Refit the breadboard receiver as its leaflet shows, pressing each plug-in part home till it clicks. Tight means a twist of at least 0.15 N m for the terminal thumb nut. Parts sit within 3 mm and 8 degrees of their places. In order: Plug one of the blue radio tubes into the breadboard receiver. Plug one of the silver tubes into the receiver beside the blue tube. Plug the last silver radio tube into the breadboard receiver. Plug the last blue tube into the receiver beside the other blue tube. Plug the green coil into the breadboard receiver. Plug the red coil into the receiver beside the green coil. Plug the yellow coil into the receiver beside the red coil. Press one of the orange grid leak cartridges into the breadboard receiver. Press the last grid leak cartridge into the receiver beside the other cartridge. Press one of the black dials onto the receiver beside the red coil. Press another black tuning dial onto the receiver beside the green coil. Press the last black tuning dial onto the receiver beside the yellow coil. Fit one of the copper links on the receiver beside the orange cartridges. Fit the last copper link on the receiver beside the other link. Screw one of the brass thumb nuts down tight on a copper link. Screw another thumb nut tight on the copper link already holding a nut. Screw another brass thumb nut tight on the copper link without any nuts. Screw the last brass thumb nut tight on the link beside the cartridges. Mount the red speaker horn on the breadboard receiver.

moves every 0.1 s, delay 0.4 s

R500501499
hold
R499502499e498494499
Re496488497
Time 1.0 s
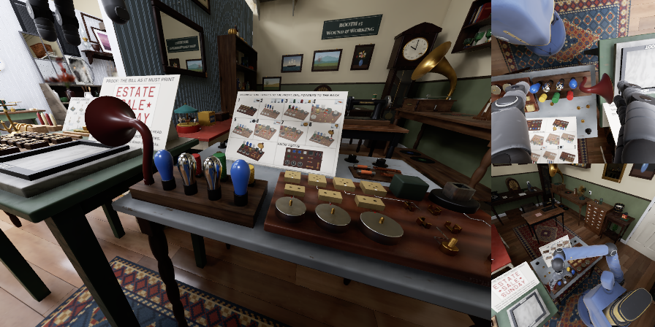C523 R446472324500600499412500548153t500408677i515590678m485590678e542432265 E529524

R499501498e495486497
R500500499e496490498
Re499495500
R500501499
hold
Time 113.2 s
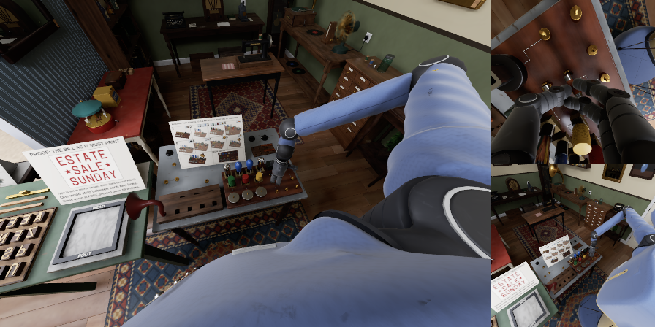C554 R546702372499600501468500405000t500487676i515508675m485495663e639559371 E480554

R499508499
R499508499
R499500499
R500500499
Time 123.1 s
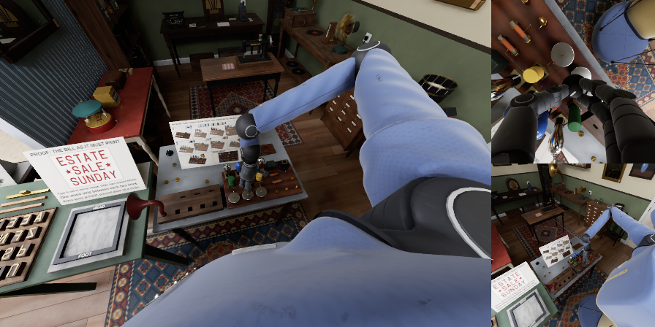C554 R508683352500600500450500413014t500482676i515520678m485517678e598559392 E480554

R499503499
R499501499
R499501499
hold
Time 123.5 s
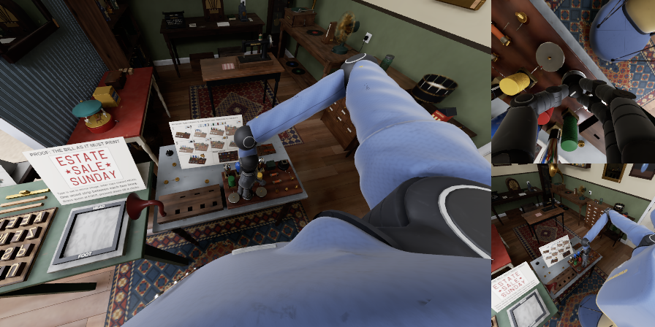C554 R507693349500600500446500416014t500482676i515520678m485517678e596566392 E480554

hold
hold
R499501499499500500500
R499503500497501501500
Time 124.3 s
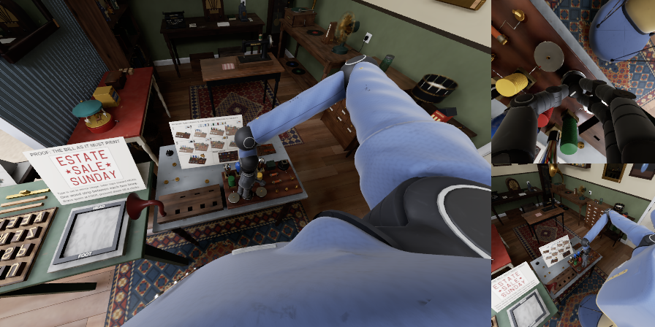C554 R506694349500600499447499415014t500482676i515520678m485517678e596567392 E480554

R499506498
R499506499
R500506499
R500506499
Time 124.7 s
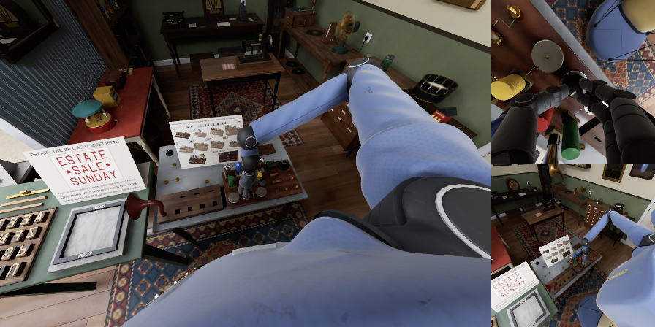C554 R506696350498600496446496416014t500482676i515520678m485517678e599568391 E480554

R500506499
R499506498
R500509498
R500511499
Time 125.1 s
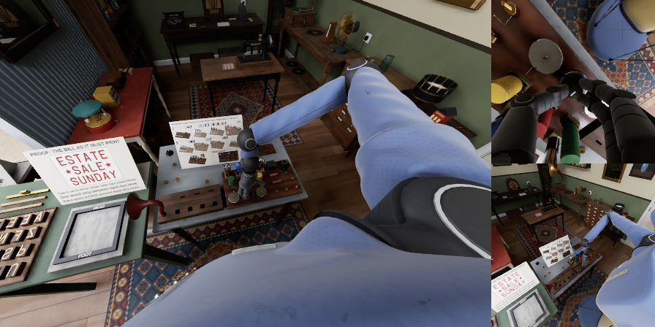C554 R506699350498600496446496416014t500482676i515520678m485517678e599570390 E480554

R500511498t500531483i500476489
R500500499
hold
hold
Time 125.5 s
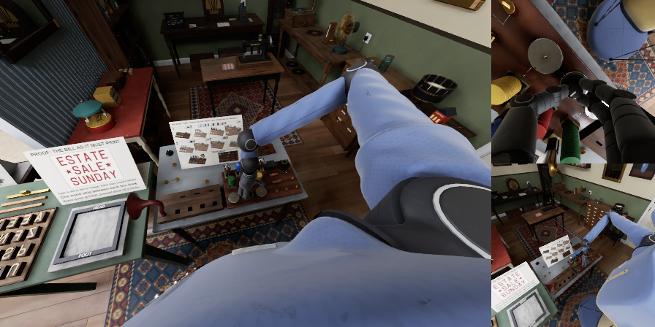C554 R506700350498600497446496416013t500483675i515520677m485517677e599571391 E480554

R499501498
hold
hold
R500501498t500519491i500485494m500484494
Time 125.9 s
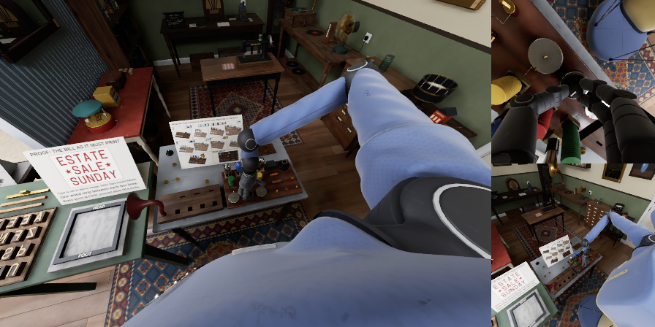C554 R506699350498600496446496416013t500483675i515520677m485517677e600571390 E480554

R500500498t500503499i500497499m500497499
Rt500499500i500501500m500501500
R500497498t500498500i500502500m500502500
R500487499t500497500i500503500m500503500
R500475501t500494500i500506500m500507500
R501462510t500489500i500509500m500511499e512471500
R503455521i500506500m500509500e517463498
R507456536t500494500e527462494
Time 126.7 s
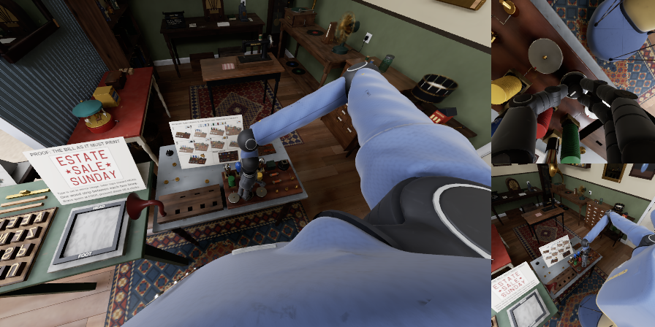C554 R506699350498600496446496416018t500480676i515522678m485519678e600571390 E480554

R512462548t500497501e531466490
R515472556t500499501e531475488
R516481561i500501500e526479489
R517491562
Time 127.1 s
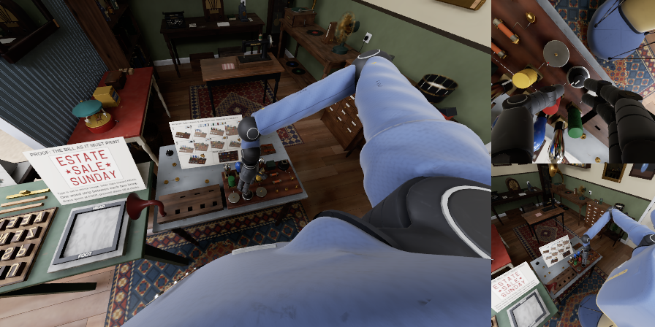C554 R507684355498600497446496416036t500471676i515529678m485529677e604561390 E480554

R516496564
R514502564
R513506563502500499500e500497501
R511510564e493498504
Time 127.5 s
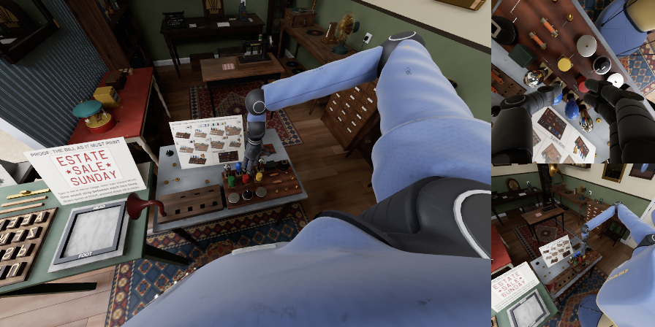C554 R513672378498600496446495416040t500468677i515530678m485530678e615549386 E480554

R508512564503500499500e488502507
R506516563e482506509
R503517563503500499500e475506510
R499520562
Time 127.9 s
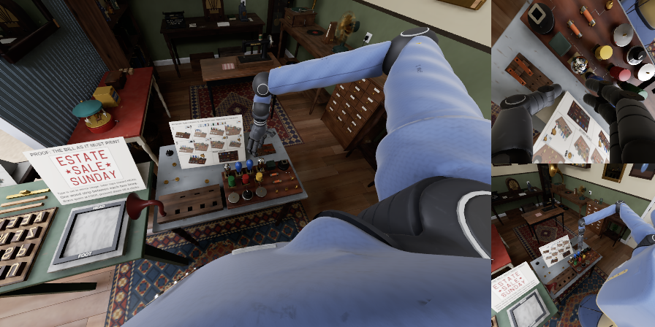C554 R519672405498600496446495416040t500468677i515531678m485530678e618547385 E480554

R494522561503500499500
R488525559
R484528553e448517515
R481530542e450521512
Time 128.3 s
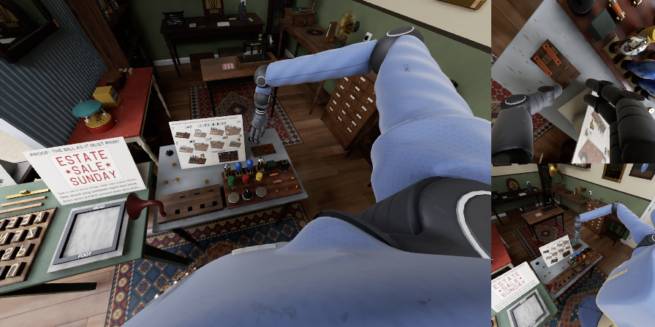C554 R522678433499600497446497416040t500468677i515531678m485530678e610548388 E480554

R482531531503500499500e457524507
R488531516e470522503
R493528505
R497522499
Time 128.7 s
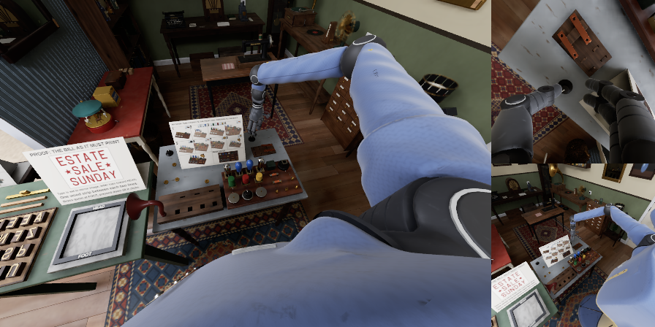C554 R518688458500600498446498416040t500468677i515531678m485530678e592555394 E480554

R499514497
R499507498
R499504498
hold
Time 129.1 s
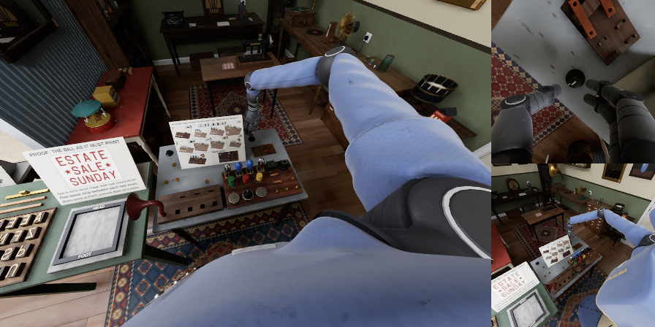C554 R513700467500600499446499416040t500468677i515531678m485530678e579563396 E480554

hold
hold
R500506497t500504500i500497500m500496500
R501512495t500505500i500496500
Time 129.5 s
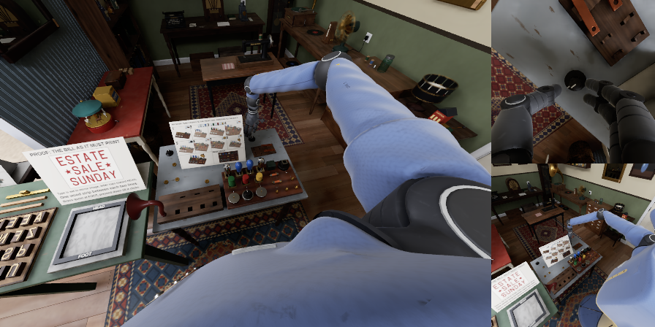C554 R513705467500600500446500416040t500468677i515531678m485530678e577566396 E480554

R501515495t500505500m500496500
R500513498t500505500i500496500m500496500
R499510499t500505500i500496500m500496500
R500507498t500505500i500496500m500496500
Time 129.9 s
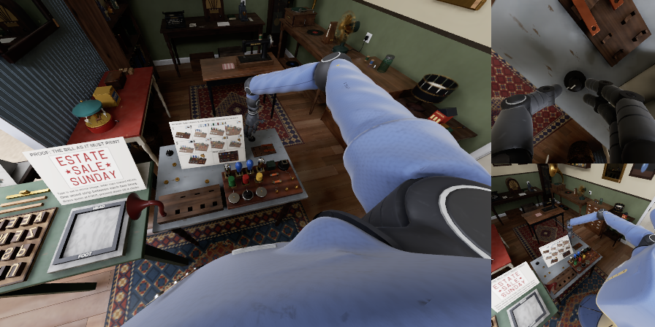C554 R513706466500600500446500416037t500470677i515530678m485529678e578566396 E480554

Rt500505500i500496500m500496500
Rt500505500i500496500m500496500
Rt500505500i500496500m500496500
R499500499t500500499i500496500m500501500
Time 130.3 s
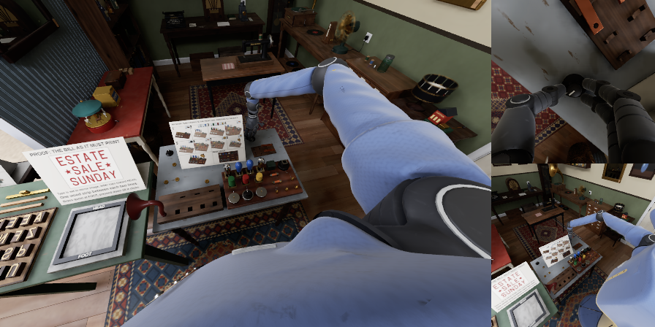C554 R513712466500600500446500416026t500476677i515525678m485524678e576570395 E480554

Rt500507498i500496499m500496499
Rt500519491i500487495m500486494
Rt500530485i500479491m500477491
Rt500523489i500483493m500482493
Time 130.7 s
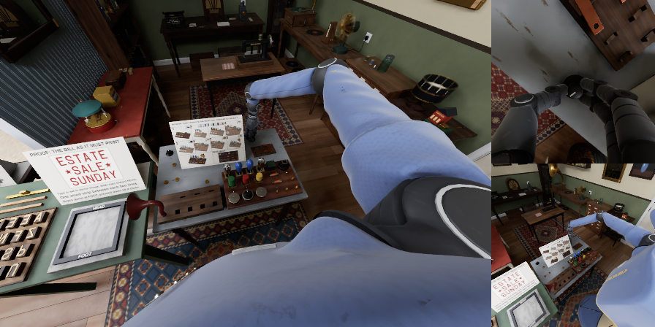C554 R514712466500600500446500416019t500480677i515522678m485521678e577571395 E480554

R500499499t500523489i500482493m500481493
R500493498t500523489i500481493
R501487495t500524489m500480493
R506482484t500525488i500480492m500480492
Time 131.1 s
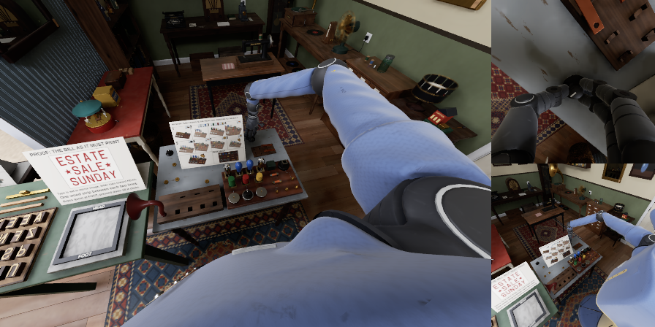C554 R513712466500600500446500416015t500483675i515520677m485520677e576571395 E480554

R510478472
R512469460i500479492m500479492
R510463452t500529485i500477490m500476490
R506459449t500531484i500475489m500475489e540474490
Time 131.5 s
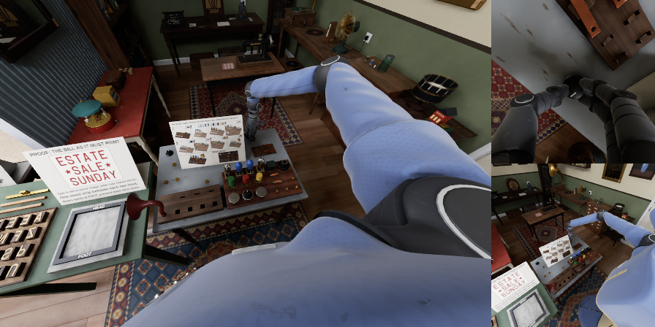C554 R514709464500600500446500416015t500483676i515520677m485520677e578569395 E480554

R499459448e530476492
R492459447t500530484e523479493
R486462446
R482466444
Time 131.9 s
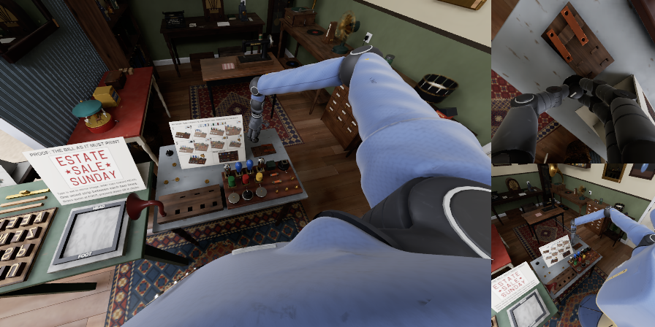C554 R519695448500600501446501416014t500483675i515520677m485520677e596561392 E480554

R479472442498499500500e503487500
R476477442e497489502
R474482441498499500500
R473488439
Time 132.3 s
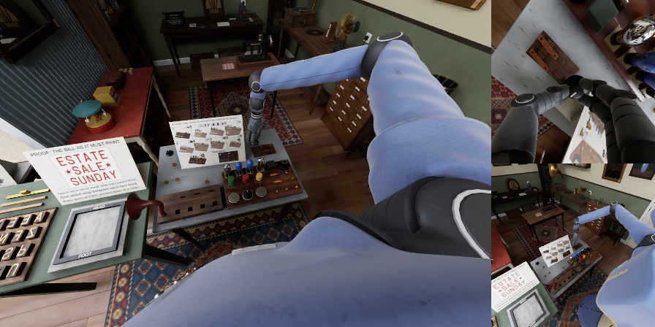C554 R515678426500600502446501416014t500483675i515520677m485520677e608551389 E480554

R473493438499499500500
R474500436
R475505436
R476510437e459488513
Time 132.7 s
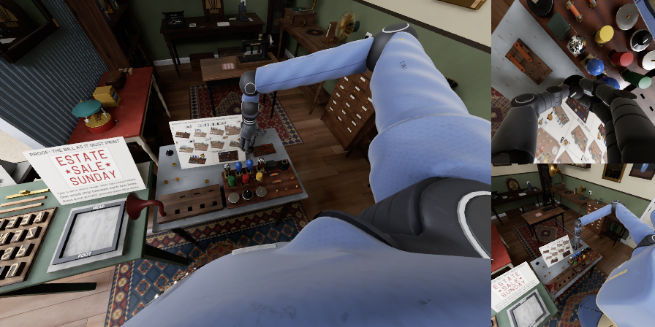C554 R506669401500600501447501415014t500483675i515520677m485520677e608547389 E480554

R478515439e457490512
R481521442e461509508
R485528445
R488531456
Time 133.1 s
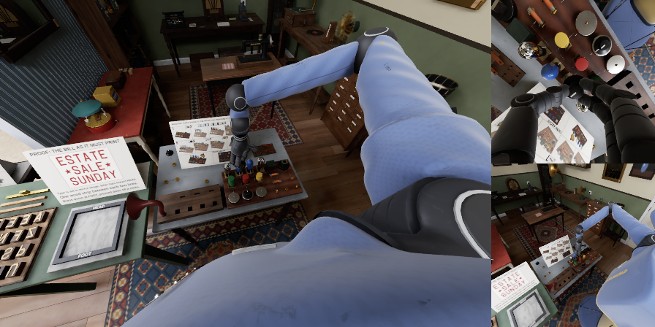C554 R496669375499600501448501415014t500483675i515520677m485520677e598550393 E480554

R492534467
R495530481
R498527491500499500500e495517500
R499520497e500511500
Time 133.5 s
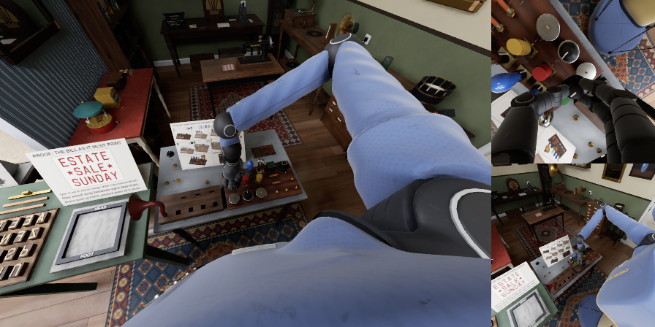C554 R489682351500600500448500415014t500483675i515520677m485520677e579554397 E480554

R499512499500500500500
R499505499
R500504498
R500502499
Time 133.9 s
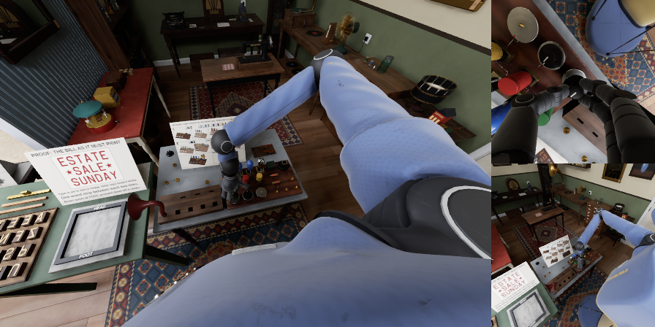C554 R488692344500600500448500414014t500483675i515520677m485520677e571564397 E480554

hold
hold
hold
R500502499499500500500
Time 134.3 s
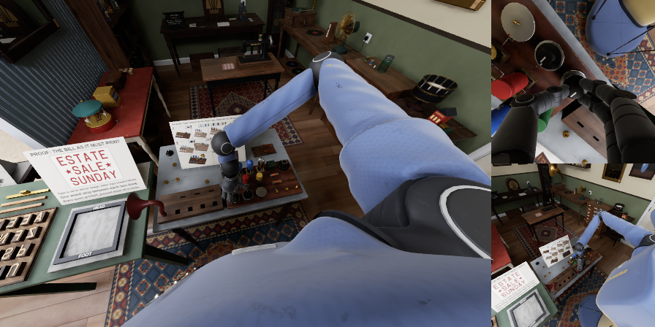C554 R488694344500600500448500415014t500483675i515520677m485520677e571566397 E480554

R501504500498499501500
R501505502497499501500
R501506501
R499506499
R499506498
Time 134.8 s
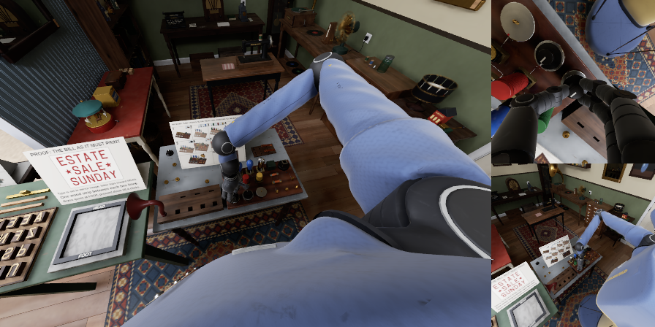C554 R488695345500600499448499414014t500483675i515520677m485520677e572567397 E480554

R499506499
R499506499
R500506499t500529485i500474488
R500506499
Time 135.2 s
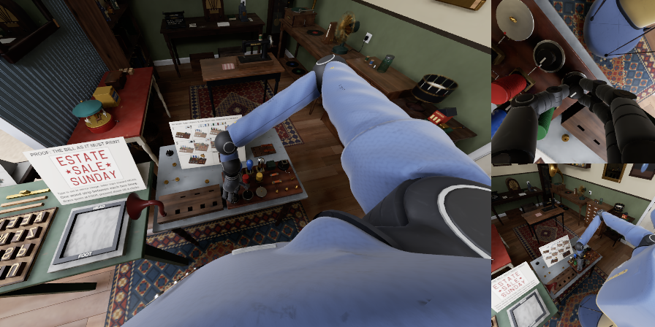C554 R488697345499600497449497414014t500483675i515520677m485520677e574568396 E480554

R500506499
R500507499
R500509499
R500511499
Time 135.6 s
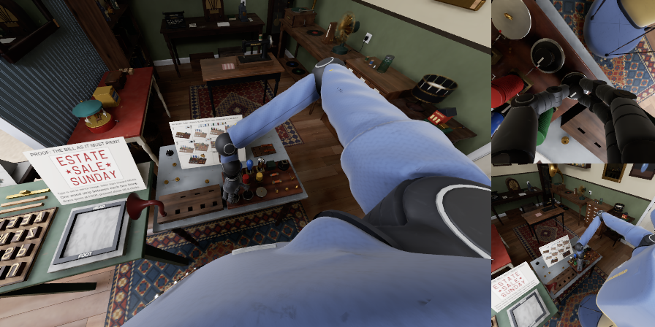C554 R488699345499600497449497414014t500483675i515520677m485520677e575570396 E480554

R499501499500500500500t500530483i500476490
R500500499
R500501499
hold
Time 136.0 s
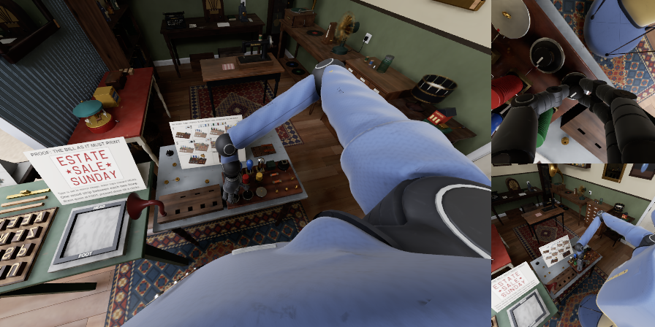C554 R488700346499600497449497414014t500484675i515520677m485520677e575571396 E480554

hold
hold
Rt500529485i500477490m500476490
Rt500514494i500488496m500488496
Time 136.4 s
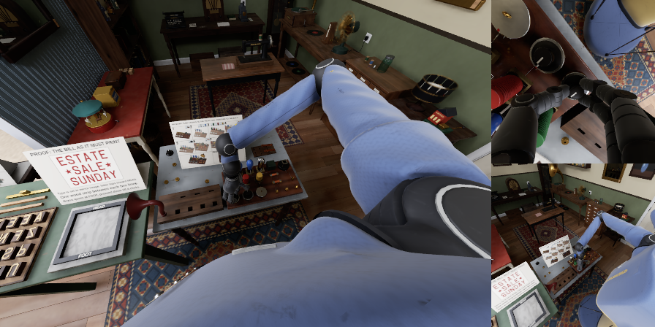C554 R488700345499600497449497414014t500484675i515520677m485520677e575571396 E480554

R500500498t500499500i500500501m500500501
R500499498t500498500i500501500m500501500
R500497499t500498500i500503500m500502500
R500488499t500497499i500504499m500503499
R499476499t500489500i500509499m500508499
R493461499500499500500t500489501i500508500m500510500e497469504
R485451501500498499500t500491501i500505500m500506500
R471452504500497499500i500501501
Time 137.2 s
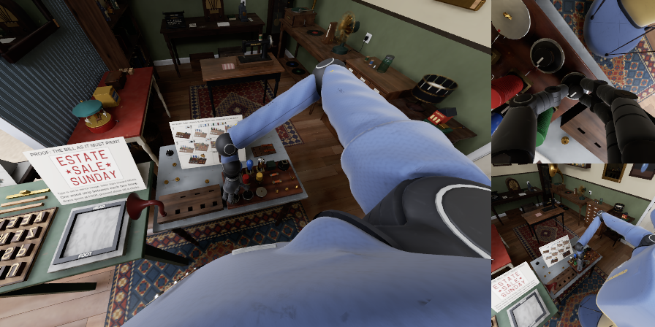C554 R488699345499600497449497414020t500481676i515523678m485523678e575571396 E480554

R458458508501496499500i500500501
R448468513501495499500
R444477518501494499500t500499500e454479502
R442484522501494500500m500500501e457483500
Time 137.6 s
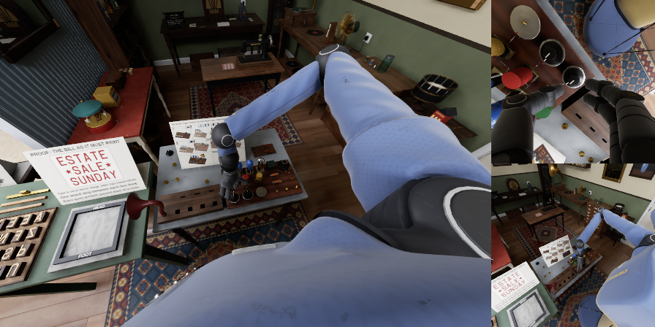C554 R485684345499600497450497413038t500470676i515530677m485531678e573560397 E480554

R442488524501494500500e455480498
R443491525501494500500e451471495
R445493525501495500500e455474494
R451499523501496501500e461489493
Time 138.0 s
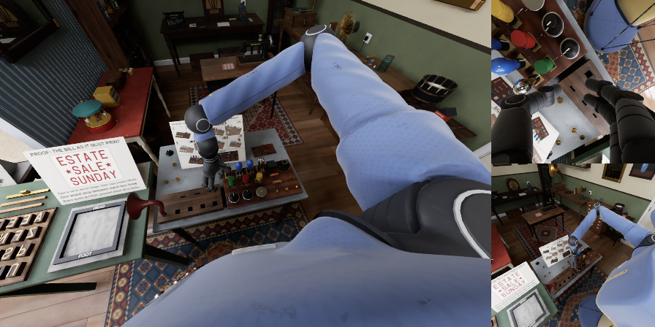C554 R466670351500600498456498410040t500469676i515530678m485531678e556549399 E480554

R458504520501496501500
R469509516
R479514510501498501500
R489513505
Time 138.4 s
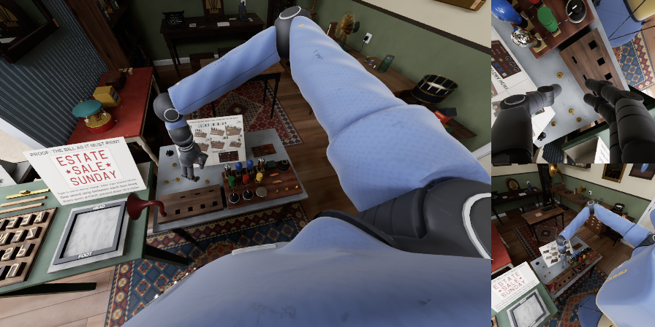C554 R442665362501600499464499407040t500468676i515530678m485531678e535539397 E480554

R496511501
R499507500
R499504499501500500500
R499502498
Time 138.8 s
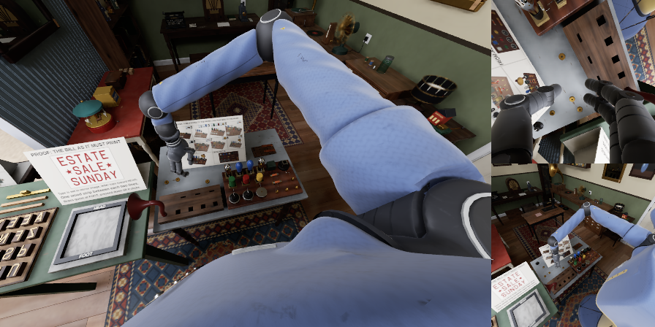C554 R428669369501600499468499405040t500468676i515530678m485531678e524541394 E480554

hold
hold
R500501499
hold
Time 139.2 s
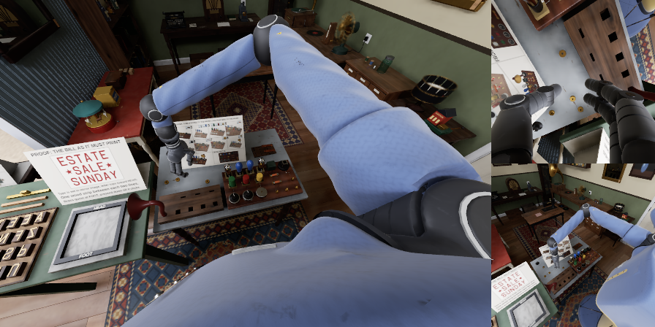C554 R427672370500600500469500405040t500468676i515530678m485531678e523544394 E480554

hold
hold
R501500499
R503500500 B500502501
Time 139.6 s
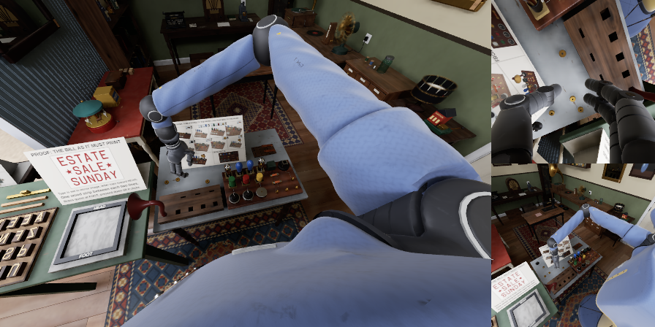C554 R427673369500600500469500405040t500468676i515530678m485531678e522544394 E480554

R505500502 B500503503
R507501503500501500500 B500504504
R509501503 B500506504
R512501504500501500500 B500507505
R513500504500501500500 B500508506
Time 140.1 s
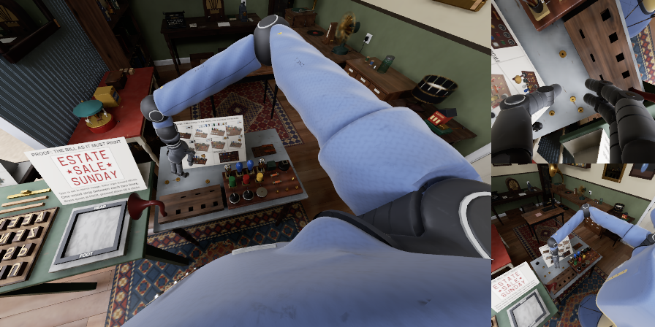C554 R428673370500600500469500405040t500468676i515530678m485531678e523544394 E480554

R516500505500502500500 B500509507
R518500506e518495503 B500510508
R520500507500502499500 B500511509
R521500508500502499500 B500512510
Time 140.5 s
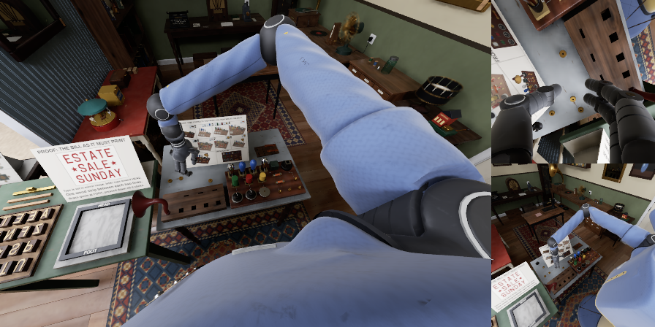C554 R432673372500600500467500406040t500468676i515530678m485531678e528544395 E480554

R523501508500502500500 B500513511
R525501509501502500500 B500514511
R526501508500502500500 B499514511
R528501508500503500500 B499515512
